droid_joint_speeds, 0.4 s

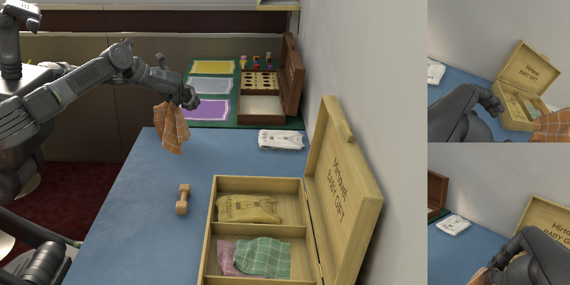R joints 129 42 -95 97 -95 57 -117, 586 -89 1102, 15 39 -91, 98 9 20, 0, tips 16 36 125, 24 47 125, 7 48 125, -10 43 55, -22 42 51. L joints 76 57 -60 107 88 -26 72, 572 105 1006, 5 -96 -29, -100 -5 -1, 42, tips 15 -18 125, 24 -75 125, 6 -75 126, -10 -40 66, -21 -39 60. Torso joints 184. Base. Camera 796 -1199 1561, -8 88 -47, 100 8 -1

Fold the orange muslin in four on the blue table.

[0.00, 0.00, 0.00, 0.00, 0.00, 0.00, 0.00, 1.00, 0.000, 0.000, 0.000, 0.000, 0.000, 0.000, 0.000, 0.000, 0.000, 0.000, 0.000, 0.000, 0.000, 0.000, 0.000, -0.05, 0.00, 0.01, -0.01, 0.05, 0.06, -0.04, 0.56, 0.000, 0.000, 0.000, 0.000, 0.000, 0.000, 0.000, 0.000, 0.000, 0.000, 0.000, 0.000, 0.000, 0.000, 0.000, 0.000, 0.000, 0.000, 0.000]
